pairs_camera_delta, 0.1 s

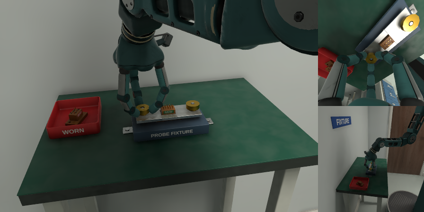R -36 -1 555, 4 87 49, 37 44 -82, 25, tips 0 -21 154, 18 10 154, -18 10 154. Base. Camera 326, -4 -88 -48

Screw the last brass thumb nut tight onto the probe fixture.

position x=+0 y=+1 z=+1 rotation rx=-0.3 ry=+0.1 rz=-0.1 grip=-17 thumb thumb_x=+0 thumb_y=+21 thumb_z=-13 index index_x=-27 index_y=-16 index_z=-20 middle middle_x=+28 middle_y=-16 middle_z=-21 | base forward=+0 left=+0 turn_left=+0.0
